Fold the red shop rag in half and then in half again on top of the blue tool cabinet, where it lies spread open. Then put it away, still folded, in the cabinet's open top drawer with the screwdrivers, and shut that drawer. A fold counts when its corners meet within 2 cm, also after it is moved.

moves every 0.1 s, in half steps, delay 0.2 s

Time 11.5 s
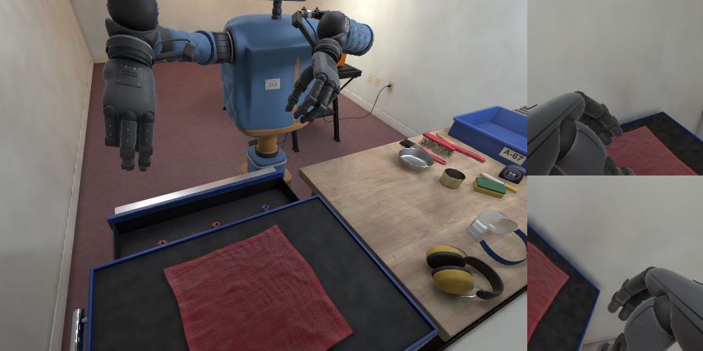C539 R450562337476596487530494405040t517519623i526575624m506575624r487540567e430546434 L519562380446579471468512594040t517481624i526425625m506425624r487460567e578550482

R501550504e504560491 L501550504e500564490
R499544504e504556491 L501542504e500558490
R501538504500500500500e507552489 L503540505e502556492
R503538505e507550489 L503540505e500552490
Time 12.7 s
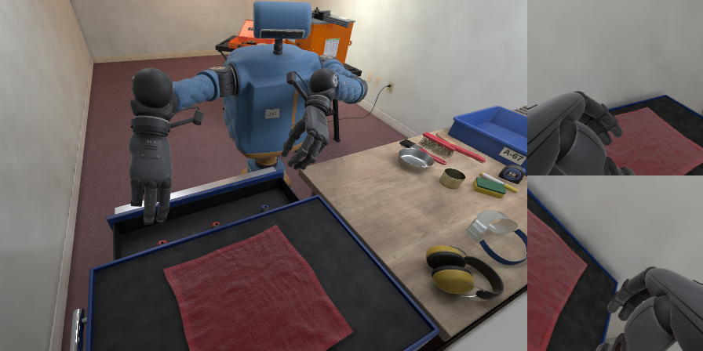C539 R450594337476596487530495405040t517519623i526575624m506575624r487540567e427583430 L519593380446579471468513594040t517481624i526425625m506425624r487460567e583588476

R501536504e505550489 L501536504e501552488
R501538502e505550489 L501540502502500500500e499554487
R501540504e503552488 L499540504e501554488
R501538504e503552488 L501540504e503556486
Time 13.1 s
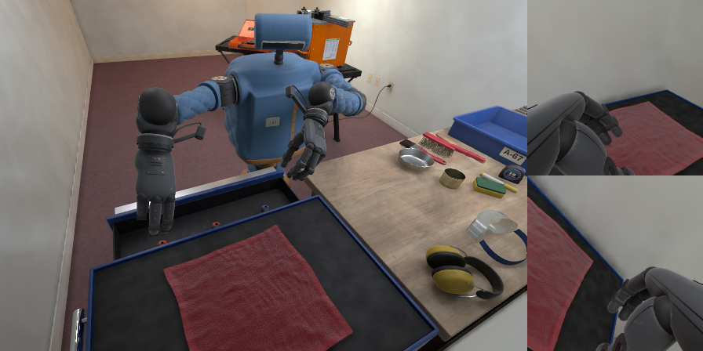C539 R450602337476596487530495405040t517519623i526575624m506575624r487540567e426594428 L519602380446579471468512594040t517481624i526425625m506425624r487460567e584599474

R501540504e505554487 L501540504e503558486
R501542504e503556486 L501542504e503560486
R501542504e503556486 L501542504e501560486
R501538504e503552486 L501538504e501558486
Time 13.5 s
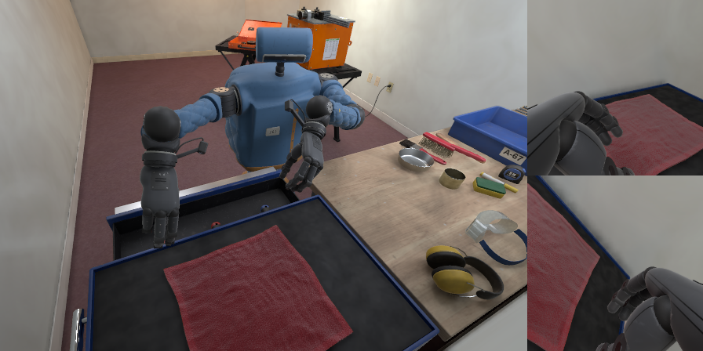C539 R450612337476596487530495405040t517519623i526575624m506575624r487540567e425606426 L519612380446579472468512594040t517481624i526425625m506425624r487460567e585612471

R501538504e503552486 L501538504e501558486
R501538504e505554487 L501540504e499560485
R501536504e505552487 L499536504e499558485
R499532504e506550485 L499532506e497556485
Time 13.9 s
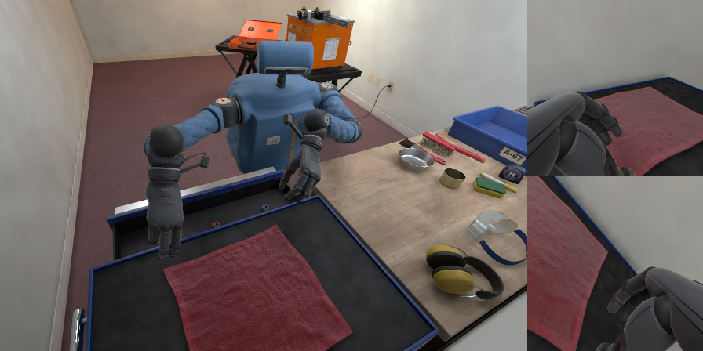C539 R450622337476596487530495405040t517519623i526575624m506575624r487540567e424618424 L519621380446579472468512594040t517481624i526425625m506425624r487460567e586625468

R499528506e507550485 L499528506e497554485
R501522506e507544485 L499524504498500500500e495548487
R501514506e509532488 L501514504e494538490
R501504506e510522490 L501506506e491526496
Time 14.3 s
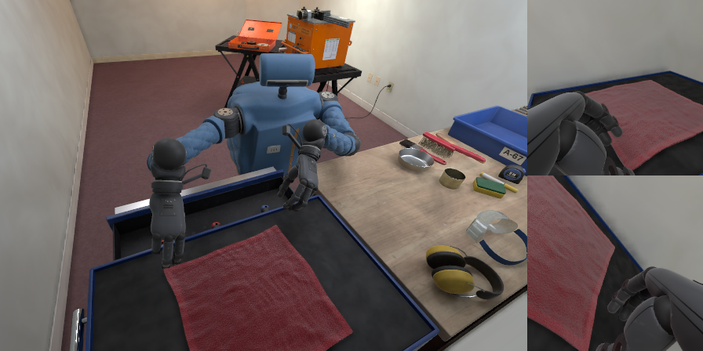C539 R450630337476596487530495405040t517519623i526575624m506575624r487540567e424629422 L519629380446579471468512594040t517481624i526425625m506425624r487460567e586637464

Le490514500
hold
L501500502
hold
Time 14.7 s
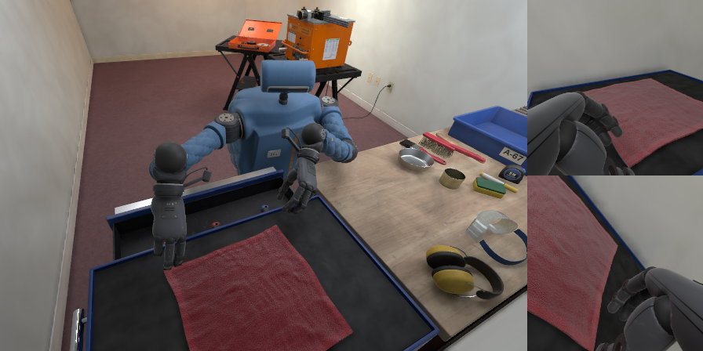C539 R450631338476596487530494405040t517519623i526575624m506575624r487540567e425632421 L519630381446579471468513594040t517481624i526425625m506425624r487460567e585640464

hold
hold
Re495490503
R501496502e490480506
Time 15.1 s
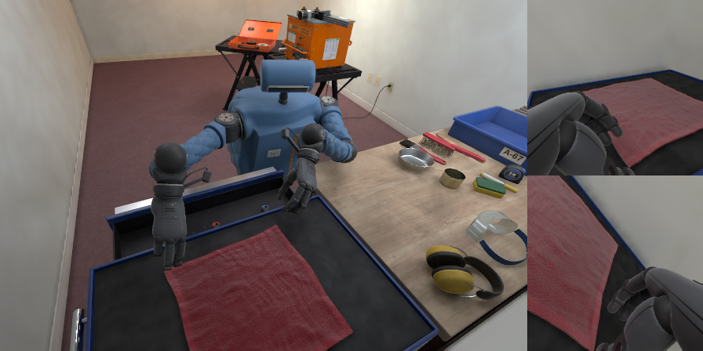C539 R450631338476596487530495405040t517519623i526575624m506575624r487540567e425632421 L519630381446579471468513594040t517481624i526425625m506425624r487460567e584640464

Re488476509
Re487476511
Re490478510
Re492478508
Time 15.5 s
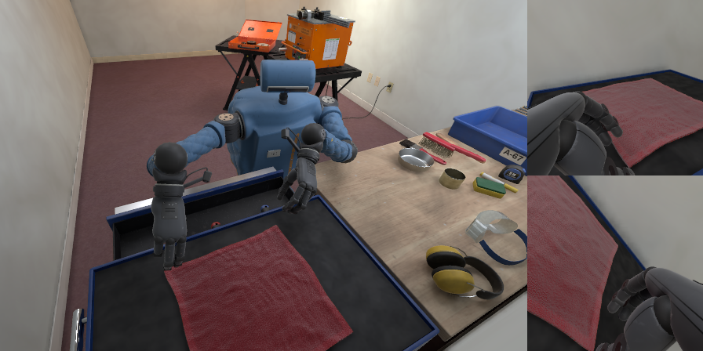C539 R450631338475596487530495405040t517519623i526575624m506575624r487540567e422628422 L519630381446579471468513594040t517481624i526425625m506425624r487460567e584640464

Re491476510
Re494478509
Re494476509
Re494476507
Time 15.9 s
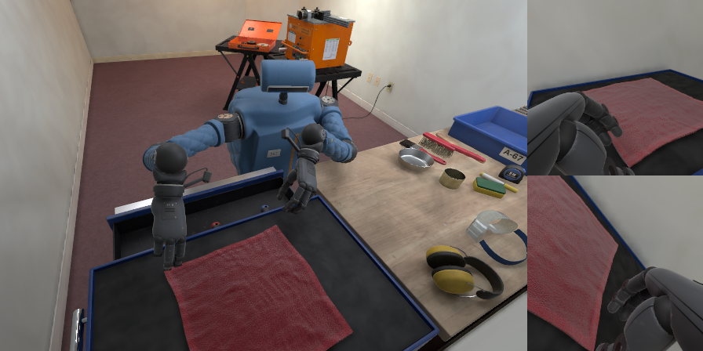C539 R450631338476596487530495405040t517519623i526575624m506575624r487540567e419621426 L519630380446579471468513594040t517481624i526425625m506425624r487460567e584640464

Re496480507
Re498480508
Re498476510
Re497464512 Le496500499
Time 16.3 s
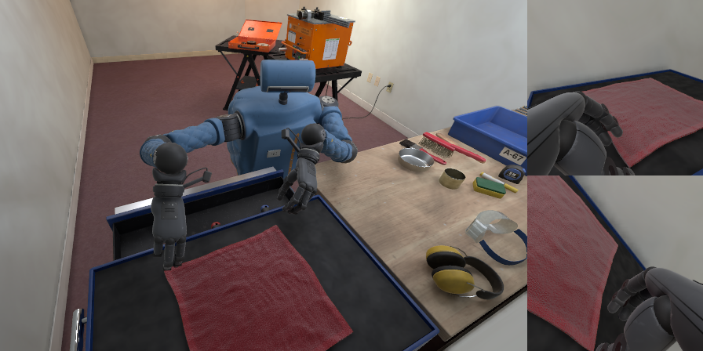C539 R450631338476596487530495405040t517519623i526575624m506575624r487540567e417618427 L519631380446579471468513594040t517481624i526425625m506425624r487460567e585640464

Re498452516
Re499464514
R499496504e502474511
Re504474509
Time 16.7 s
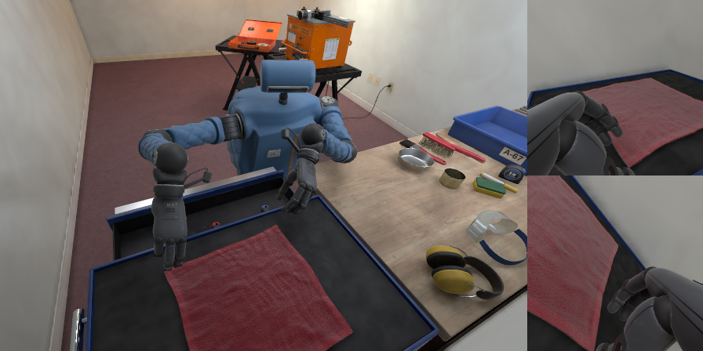C539 R450631338476596487530495405040t517519623i526575624m506575624r487540567e416611430 L519630381446579471468513594040t517481624i526425625m506425624r487460567e584640464

Re506474508
Re508472508
R501496504e509474506
Re508474508
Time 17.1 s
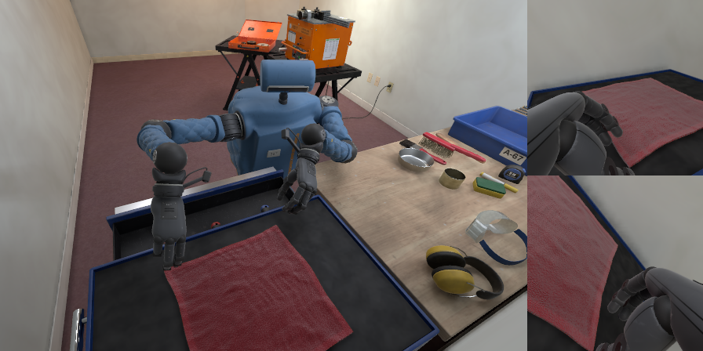C539 R450631338476596487530495405040t517519623i526575624m506575624r487540567e417605433 L519631380446579471468513594040t517481624i526425625m506425624r487460567e584640464

Re513468507
Re515468507
Re517468508
hold
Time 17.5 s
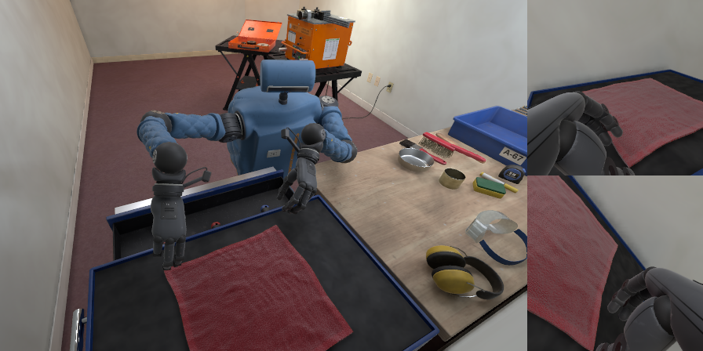C539 R450631338476596487530495405040t517519623i526575624m506575624r487540567e418598435 L519630381446579471468513594040t517481624i526425625m506425624r487460567e584640464

hold
hold
R501500496498498500500 L497500487e496486499
R501504488498496500500 L495506470e492472498
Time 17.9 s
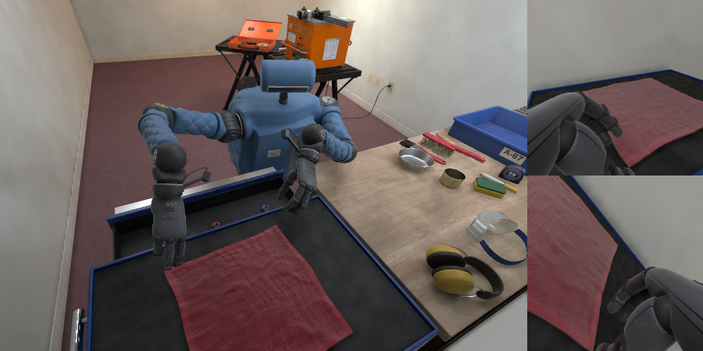C539 R450631338476596487530495405040t517519623i526575624m506575624r487540567e419595436 L519631381446579471468513594040t517481624i526425625m506425624r487460567e584640464

R502512482500494500500e513516478 L493512459e488466497
R503518480500494500500e512526474 L492518455500498502500e482464498
R502526482500494500500e508530475 L492524455e476472499
R501528486500494500500e507530479 L492528463e471480500
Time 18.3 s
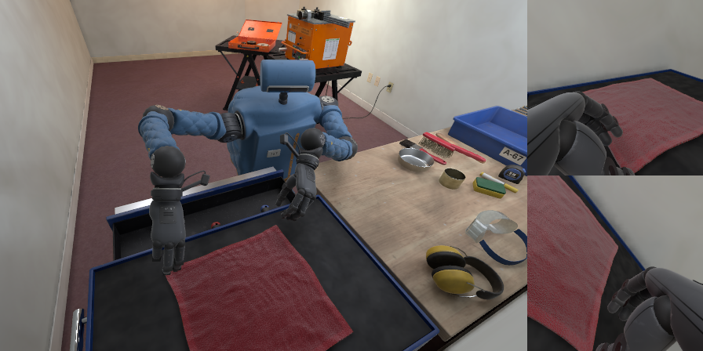C539 R450633334477596486534494406040t517519623i526575624m506575624r487540567e420599433 L517633373446579471468512594040t517481624i526425625m506425624r487460567e582633463

R500526490e504526482 L496526474e477488501
R501522494498496501500e503522486 L497522485e484492500
R503522497e503520488 L500522492e490498500
R502520499500498500500e505518489 L499522494e489502502
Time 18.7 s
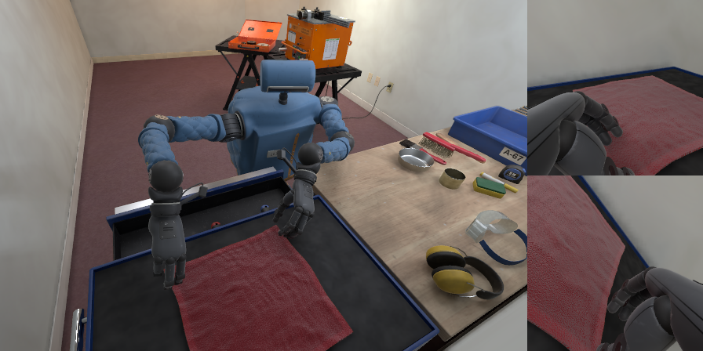C539 R450640330477596485537494407040t517519623i526575624m506575624r487540567e420604430 L516640365445579471467512594040t517481624i526425625m506425624r487460567e578630463

R502510500 L500512498
hold
hold
hold
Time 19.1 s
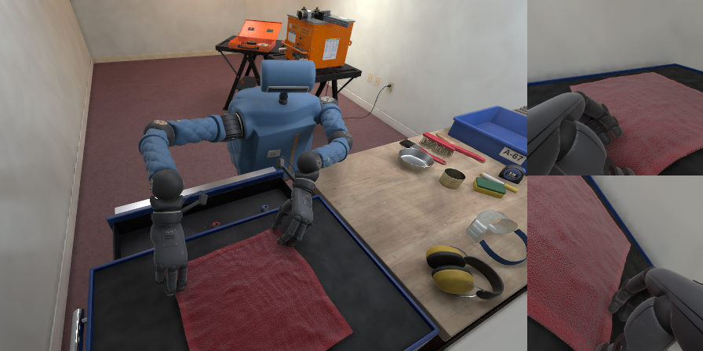C539 R450644329477596484538494408040t517519623i526575624m506575624r487540567e420606429 L515644363445579471467512594040t517481624i526425625m506425624r487460567e577630463

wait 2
R501496502 L501496502
hold
L501496504498500500500
hold
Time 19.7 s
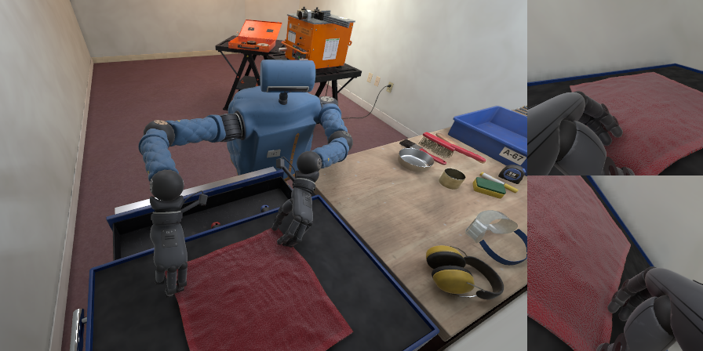C539 R450644329477596484538494408040t517519623i526575624m506575624r487540567e420606429 L516644363446579471467512594040t517481624i526425625m506425624r487460567e577630463

L503498505
R501500504 L503500505
R501506504 L501504504
R499510504 L501504504
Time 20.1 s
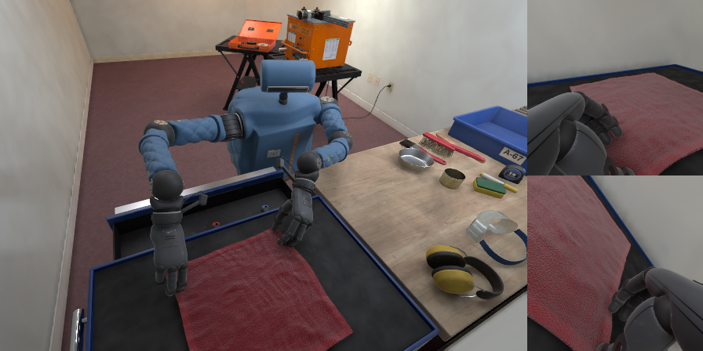C539 R450644329477596484538494408040t517519623i526575624m506575624r487540567e420606429 L516644363446578470467513594040t517481624i526425625m506425624r487460567e578630463

R499508504
R499510504
hold
L501500502t499500500
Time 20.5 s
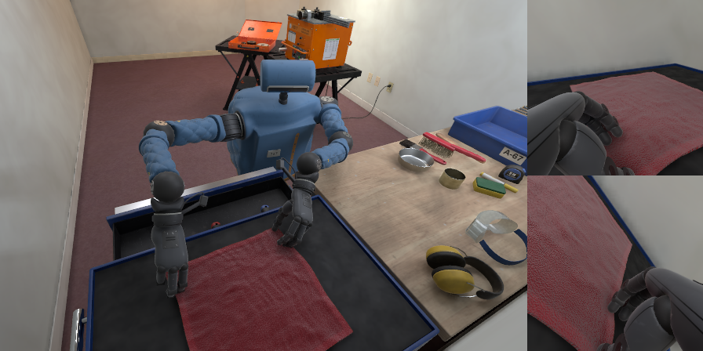C539 R450645329477596484538494408040t516519623i526575624m506575624r487540567e420607429 L516645363446578470467513594040t517481624i526425625m506425624r487460567e578631463

L501502502
R498508501500500500500t501505500i500496500m500495500 L501500502t499494500i500505500m500505500
R500508500 L502500500499500498500
R500508498498500500500i500496500m500495500 L502500499497500497500i500505500m500505500
R501506496t502504500i500496500m500495500 L505500497495500497500t500495500i500505500m500505500
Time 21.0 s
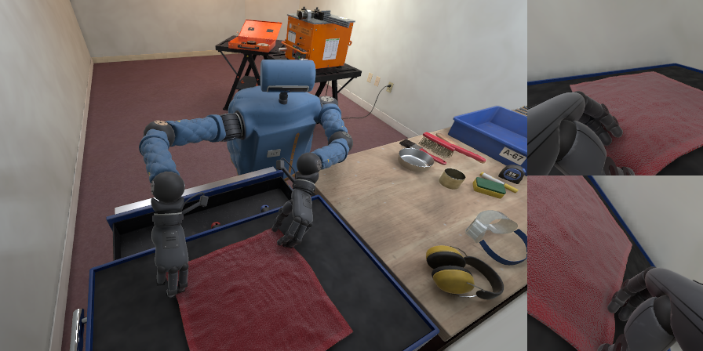C539 R450645329477596484538494408039t516519623i526574624m506574624r487540567e420607429 L516645363446578470467513594038t517480624i526426625m506426625r487460567e578631463

R502506499499500498500i500496500m500495500 L505500497495500497500t500495500i500505500m500505500
R502506499t502504500i500496500m500495500 L504500499495498497500i500505500m500505500
R502506499497500497500i500496500m500495500 L504500499493498494500t499496500i500505500m500505500
R503506497t502504500i500496500m500495500 L504500499493500494500t499495500i500505500m500505500
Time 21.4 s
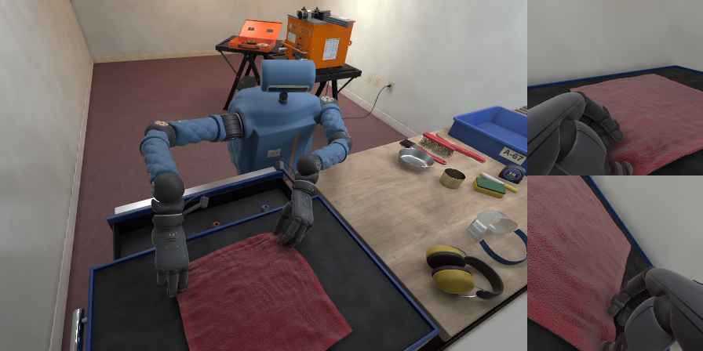C539 R451645328479596483538492408029t515522623i525569624m506567624r487540567e420607429 L516645361447579467468517593023t518473624i525434625m506433625r487460567e578631463

R501506496499500498500t502504500i500496500m500495500 L505500497495500495500t499495500i499505500m500505500
R503506497498500500500i500496500m500495500 L505500497t499495500i499505500m500505500
R503506497t502504500i500496500m500495500 L505500497t499495500i499506500m500505500
R503506497t502504500i500496500m500495500 L505502497t499495500i499506500m500505500
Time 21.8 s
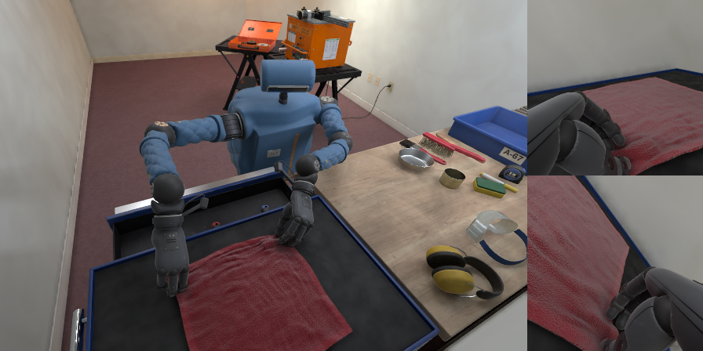C539 R452645327480596481538490408020t515525623i525563624m506561625r487540567e421608428 L517645360450579464468522592011t518467624i525440625m506439625r487460567e577631463

R502506499t502504501i500496501m500495500 L504502499t499495500i499506500m500505500
Rt501504501i500496501m500495500 L504502501500500500500t500494500i499507500m500505500
Rt501505500i500495500m500495500 Lt500492499i499507499m500506500
Rt501507500i499493500m500495500 Lt500495499i499507498m500504499
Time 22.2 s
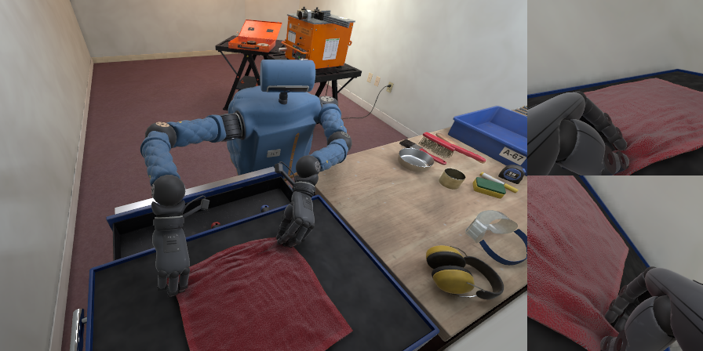C539 R452645326480596481538490408012t515528624i525559625m506555625r487540567e421608428 L517645359450579463468523592003t517464625i524445626m506443625r487460567e577631463

Rt502507500i499493500m500495500 Lt501486496i499508497m500506497r500500499
Rt501506500i499492499 Lt502479493i499512496m500509496r500500497
Rt502504499i500495499 Lt503473490i499515494m500512494
Rt502513496i499491497m500493496r500500499 Lr500500497
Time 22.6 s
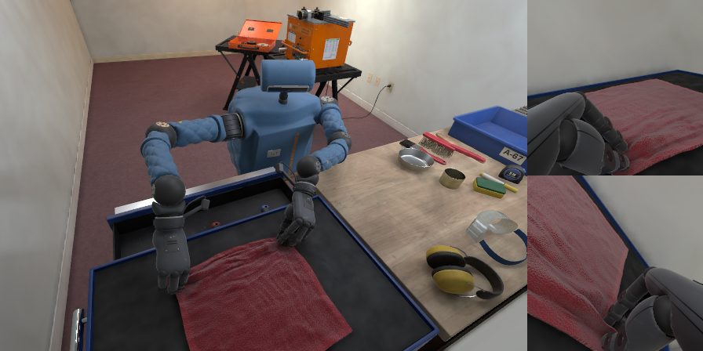C539 R453645326480596480538489408004t515532624i524553626m506550626r487540567e421608428 L517645359450579463468523592001t517463625i524446626m506445625r487460567e577631463

Rt503521493i499488495m500489494r500500497 Lr500500497
Rt504525491i499486494m500488493 Lr500500497
Ri499487495r500500497 Lr500500497
Rt504524492r500500497 Lr500500497
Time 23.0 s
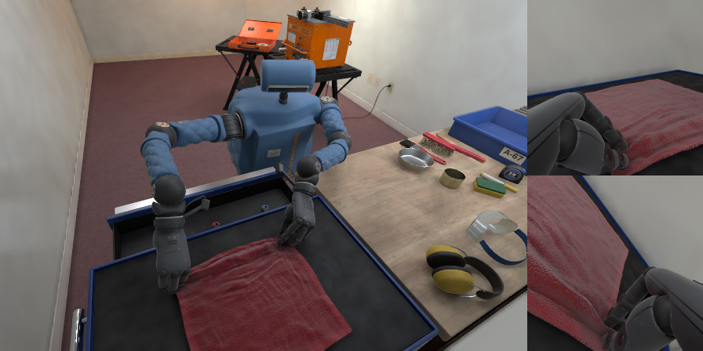C539 R453645326480596481538489408001t515532624i524551625m506550626r487540564e421608428 L517645359450579463468523592000t517462625i524446626m506445625r487460562e577631463

R498504501r500500497
Rr500500497 L501502504r500499497
R497502503r500500497e501512494 L501500504e498492500
R497498503500500500500e501514494 L501496504e500486502
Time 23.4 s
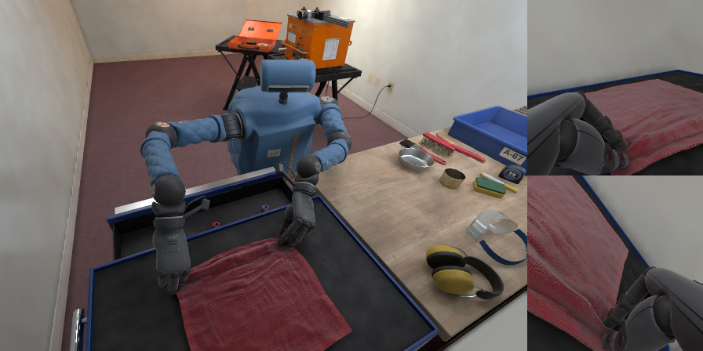C539 R453645325480596481538489408001t515532624i524550625m506550626r487540561e422608428 L517645359450579463468523592000t517462625i524446626m506445625r487459559e577631463

R499488504498502500500r500501498e501510494 L503486505500502500500r500499499e501482502
R501474506497504497500r500501498e501506496 L503472507496504499500e504476501
R503460507495506497500e502500499 L504460509494506499500r500499499e506470501
R502452509493508496500r500501499 L504454511494508499500e505466503
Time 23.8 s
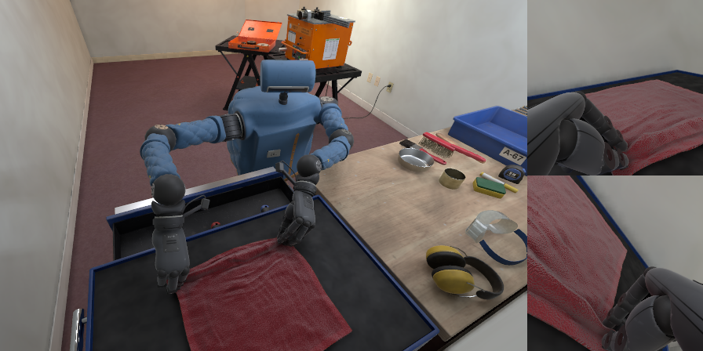C539 R452644325480596480537489408001t515532624i524550625m506550626r487541558e421609427 L517643359450579464469523592000t517462625i524446626m506446625r487458557e578628463

R504454509493508496500 L504456511497506497500e501468506
R503464507495508497500r500501499 L504466509497504497500e499474504
R503478503 L503480507498504500500e498486501
R501490502 L503490505
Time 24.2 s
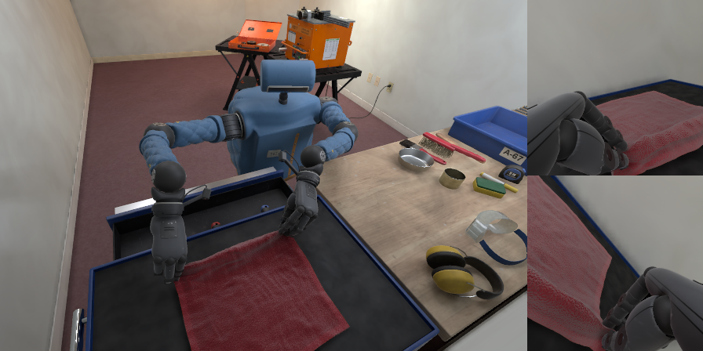C539 R453634326482596477530483406001t515532624i524550625m506550626r487542557e420608429 L518634360450578463474527593000t517462625i524446626m506446625r486458556e581619464

hold
hold
R503478507496500499500 L502480511496498499500e500488502
R506458510493498496500 L502460517493496496500e504468507
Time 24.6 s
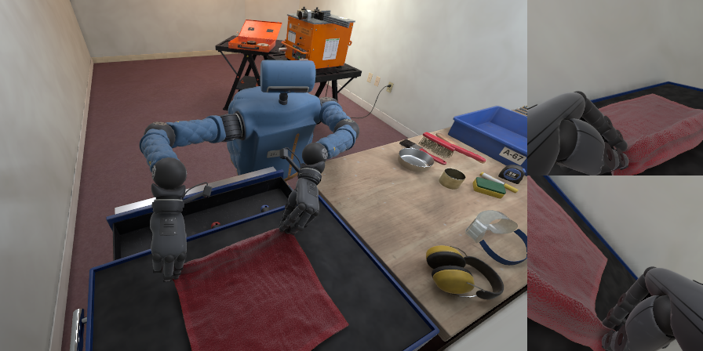C539 R453633326482596477530483406001t515532624i524550625m506550626r486543556e420607429 L518633360449578463475527593000t517462625i524446626m506446625r486458556e581618465

R509436514491494494500 L504436526489496493500e511458513
R513424515489492493500 L505424532489494493500e509456512
R517418514488492491500 L504420536487492493500
R519418515488490491500 L506420538488490491500
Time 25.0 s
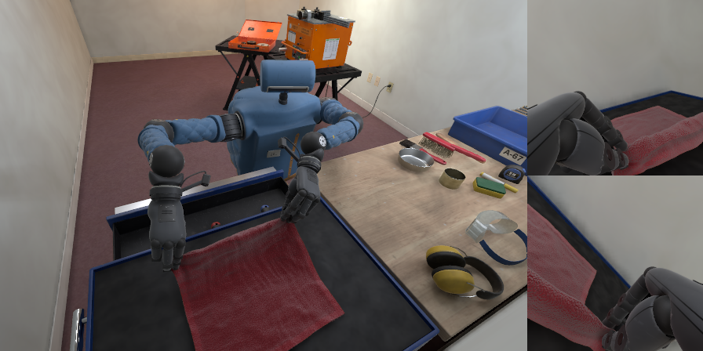C539 R454623328486595471532477408001t515533624i524550625m506550626r486543556e419606430 L519623364453577457473534590000t517462625i524446626m506446625r486458556e583612466

R521424515488488491500 L505426542488488491500
R521426515488486491500 L502426544487486493500
R525428516490486491500t504524492 L501428548489486493500e495450523
R527430515490484491500e516480500 L501430549490484491500e488448526
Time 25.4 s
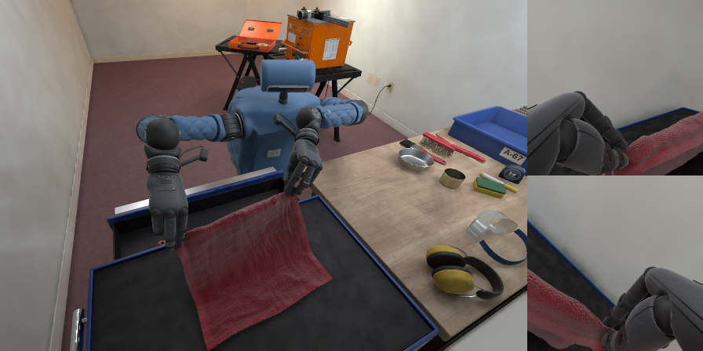C539 R459606330495592462537466414001t515533624i524550625m506550626r486543556e419602432 L520606371462575446468544584000t517462625i524446626m506446625r486458556e586601470

R527434515492484492500 L501434548492484492500e481446530
R525436516492484492500 L498438545494484492500e474448533
R527442515493484494500 L496442542494484492500e471458528
R528444513493484494500 L496444542493484494500
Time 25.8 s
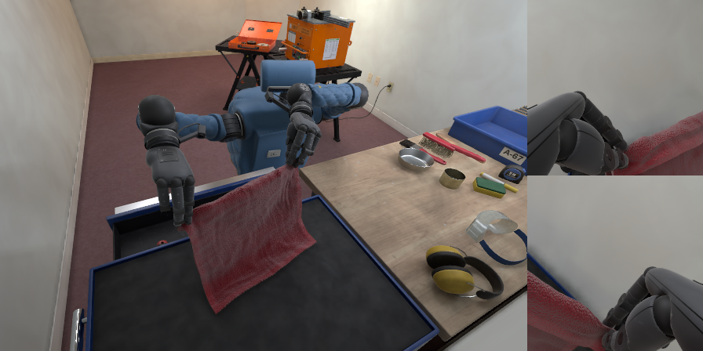C539 R466590333508589455546457422000t515533624i524550625m506550626r486543556e423598432 L520589382475573436461553575000t517462625i524445626m506445625r486458556e583586479

R530446511495482495500 L496446542495482495500
R528448511496482493500 L494448542495482495500
R524456512495484495500 L494456536497484495500
R520466511497488497500 L495466530497488495500
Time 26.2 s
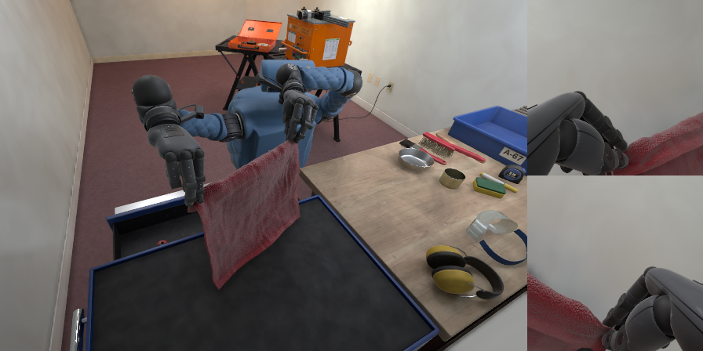C539 R472578334518587453554451431000t515533624i524550625m506550626r486543556e429594430 L519577390487571430453558567000t516462625i524445626m506445625r486458556e576579485

R513480507499494498500 L498480518499494498500
R505492503
hold
hold
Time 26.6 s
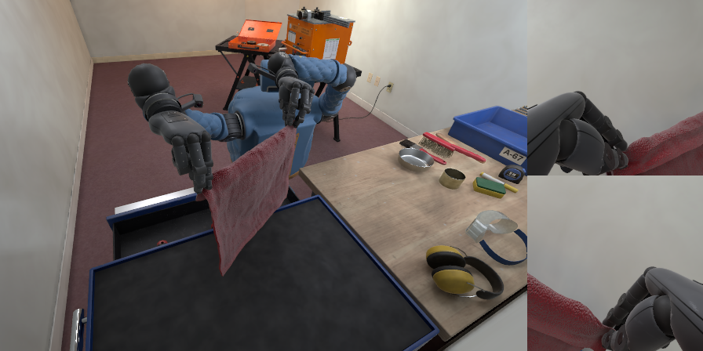C539 R475574335522586453556450435000t515533624i524550625m506550626r486543556e432592430 L518573394492570429451559564000t516462625i524445626m506445625r486458556e573576487

hold
hold
hold
hold
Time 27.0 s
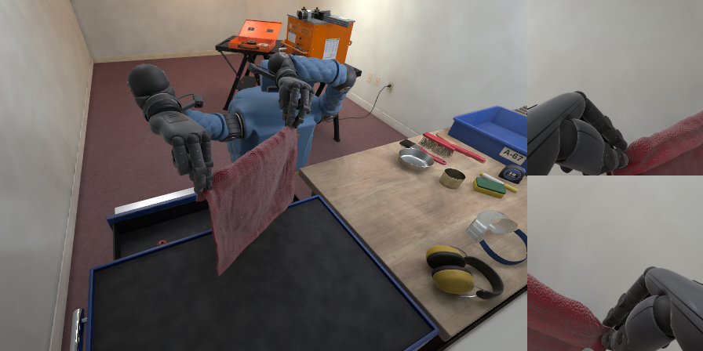C539 R475574335522586453556450435000t515533624i524550625m506550626r486543556e432592430 L518573394492570429451559564000t516462625i524445626m506445625r486458556e573577487

hold
hold
hold
hold
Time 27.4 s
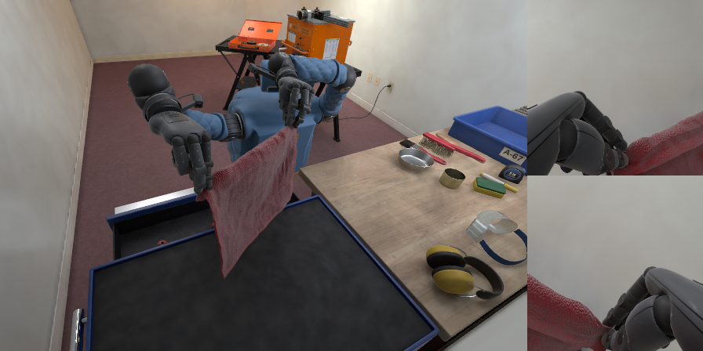C539 R475574335522586453556450435000t515533624i524550625m506550626r486543556e432592430 L518573394492570429451559564000t516462625i524445626m506445625r486458556e573577487

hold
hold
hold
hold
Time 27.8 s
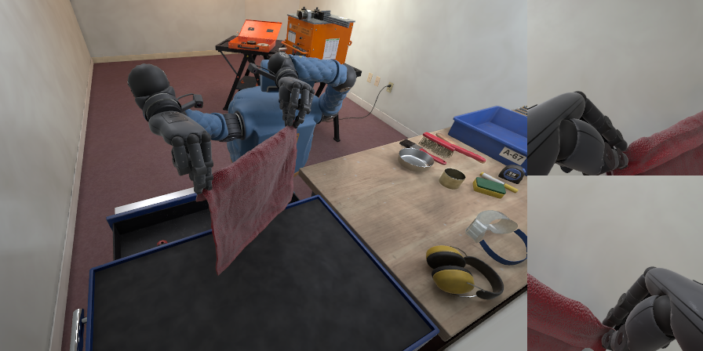C539 R475574335522586453556450435000t515533624i524550625m506550626r486543556e432592430 L518573394492570429451559564000t516462625i524445626m506445625r486458556e573577487

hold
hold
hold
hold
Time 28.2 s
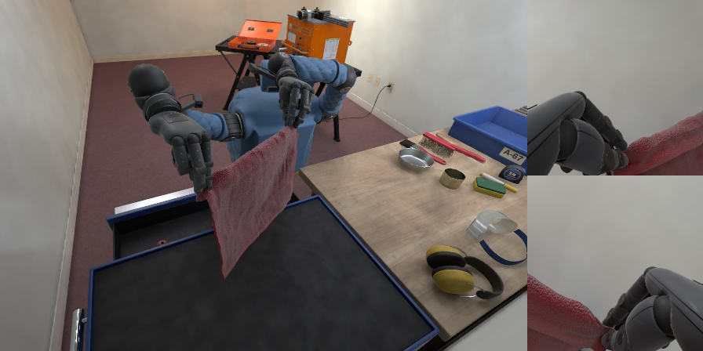C539 R475574335522586453556450435000t515533624i524550625m506550626r486543556e432592430 L518573394492570429451559564000t516462625i524445626m506445625r486458556e573577487

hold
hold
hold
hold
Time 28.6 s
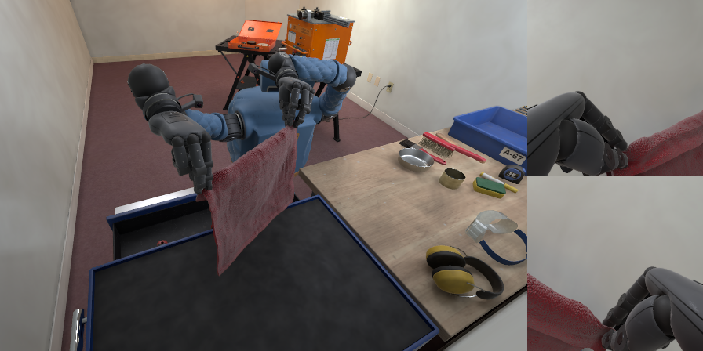C539 R475574335522586453556450435000t515533624i524550625m506550626r486543556e432592430 L518573394492570429451559564000t516462625i524445626m506445625r486458556e573577487

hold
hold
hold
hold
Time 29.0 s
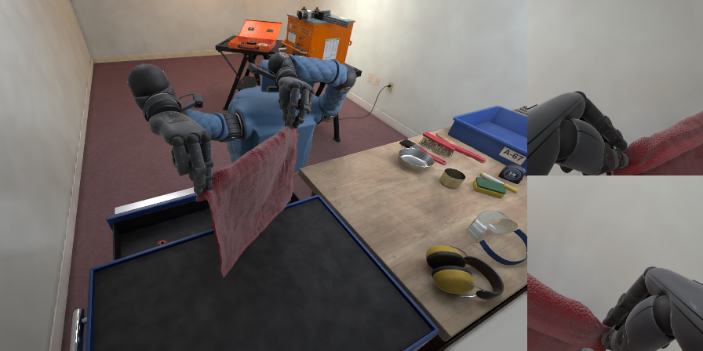C539 R475574335522586453556450435000t515533624i524550625m506550626r486543556e432592430 L518573394492570429451559564000t516462625i524445626m506445625r486458556e573577487

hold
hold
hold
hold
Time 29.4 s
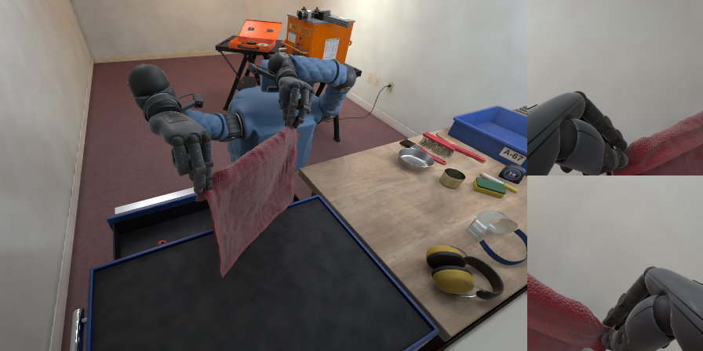C539 R475574335522586453556450435000t515533624i524550625m506550626r486543556e432592430 L518573394492570429451559564000t516462625i524445626m506445625r486458556e573577487

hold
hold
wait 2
R493504513 L493502511
R483512519 L486510517
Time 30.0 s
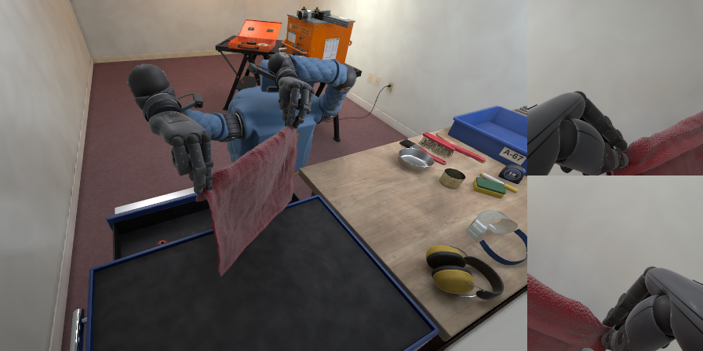C539 R475574335522586453556450435000t515533624i524550625m506550626r486543556e432592430 L518573394492570429451559564000t516462625i524445626m506445625r486458556e573577487

R482518516 L484518517
R494524509 L494526509e503504497
R521540490 L521542488e521510488
R546552472 L546552472
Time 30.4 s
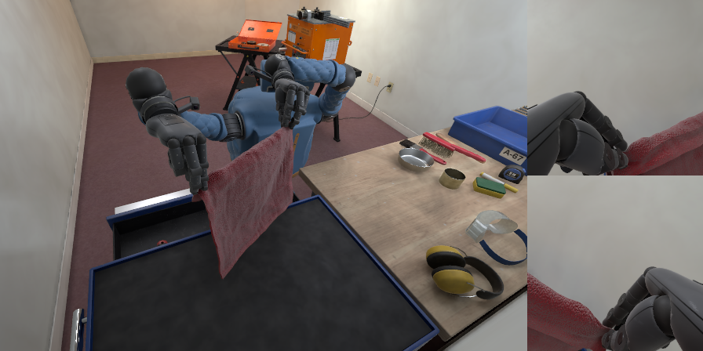C539 R472577337522585453556449435000t515533624i524550625m506550626r486543556e425596431 L515577396492570429451559564000t516462625i524445626m506445625r486458556e573577487

R563556457e530516476 L563556459498500500500
R570550453499500498500e544510471 L568552452497500497500
R570542453497500495500e553512467 L570544453e549540472
R570538453495498495500e561514465 L570538453499500496500e548548468
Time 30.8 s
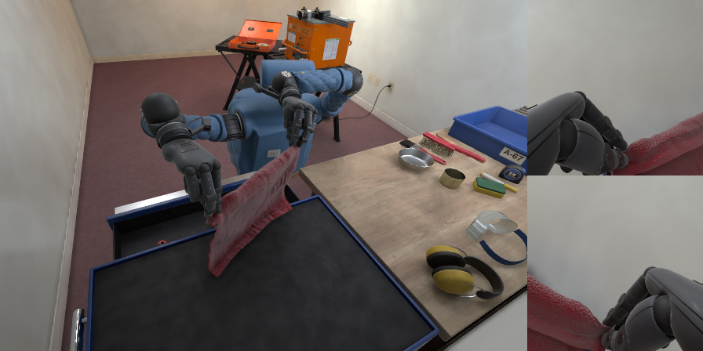C539 R482589329522586453556450434000t515533624i524550625m506550626r486543556e430599426 L526589388493569428451560563000t516462625i524445626m506445625r486458556e583581483

R568534454 L570534453497500495500e541544473
R565532458497500495500 L566530456497500497500e541550475
R557532466 L556532464e533550475
R544536471 L546536470
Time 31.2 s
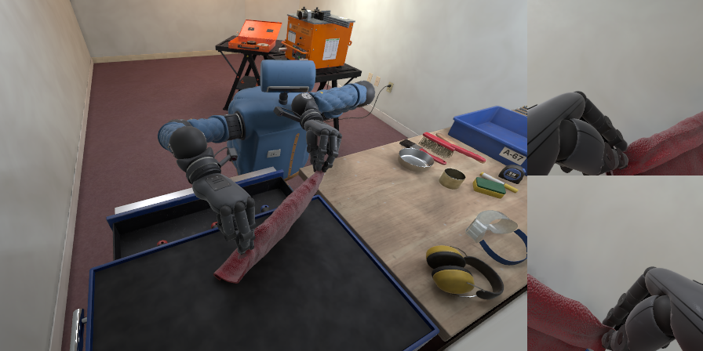C539 R498598318525584452555447436000t515533624i524550625m506550626r486543556e444602420 L541598377495569427453562562000t516462625i524445626m506445625r486458556e594591477

R531546482501500504500 L531546481501500504500
R519558490506500512500 L519560490506500510500
R509568498509502516500 L509568498511498515500
R501570504512502521500 L503570503514498520500e511534488
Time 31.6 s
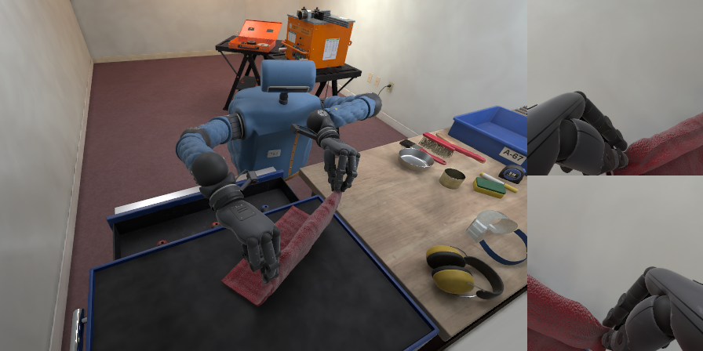C539 R506609311524585453556448435000t515533624i524550625m506550626r486543556e453606416 L550608370493569428452561563000t516462625i524445626m506445625r486458556e599599474

R489564514515500524500 L491566512517500522500e509532490
R481556520516500526500 L481556520519500525500e506530491
R474544525516500526500 L476544523518500527500e504524493
R473534527516500526500 L474534523519500525500
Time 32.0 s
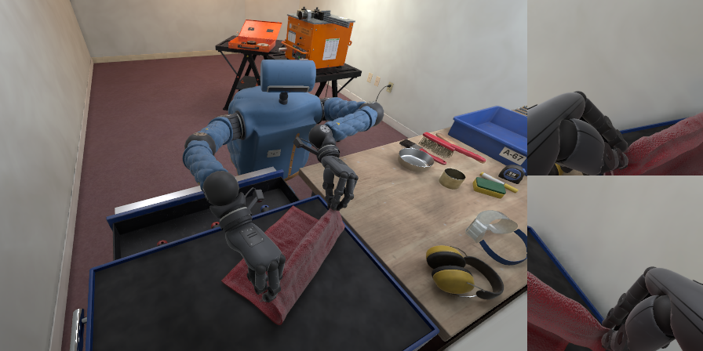C539 R505624312509592462563465431000t515533624i524550625m506549626r486543556e455608415 L549624371482575437443545569000t516462625i524446626m506445625r486458556e602606472

R478518524516500526500 L479520520517500522500
R483506519513500524500 L481508518514500520500e498502500
R493502515507500514500 L493502513509500512500
hold
